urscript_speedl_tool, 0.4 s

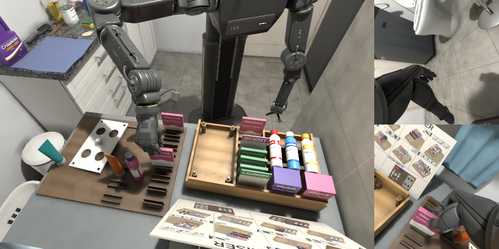R -103 519 322, 17 99 -3, -18 0 -98, 2, tips 13 26 105, 14 45 106, 5 37 60, -8 34 53, -18 33 48. L 530 1036 923, -25 87 42, -88 -3 -47, 81, tips 13 10 103, 18 -89 104, 3 -90 105, -11 -90 102, -24 -88 86. Base. Camera 1428, -3 78 63, 100 4 0

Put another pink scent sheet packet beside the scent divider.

speedl(in_tool([0.172, -0.019, -0.107, 0.31, -0.10, 0.06]), a=5) # right
rq_move(255) # right
set_thumb([0.000, 0.000, 0.000]) # right
set_index([0.000, 0.000, 0.000]) # right
set_middle([0.000, 0.000, 0.000]) # right
set_ring([0.000, 0.000, 0.000]) # right
set_little([0.000, 0.000, 0.000]) # right
speedl(in_tool([0.000, 0.000, 0.000, 0.00, 0.00, 0.00]), a=5) # left
rq_move(0) # left
set_thumb([0.000, 0.000, 0.000]) # left
set_index([0.000, 0.000, 0.000]) # left
set_middle([0.000, 0.000, 0.000]) # left
set_ring([0.000, 0.000, 0.000]) # left
set_little([0.000, 0.000, 0.000]) # left
set_base([0.000, 0.000, 0.000])
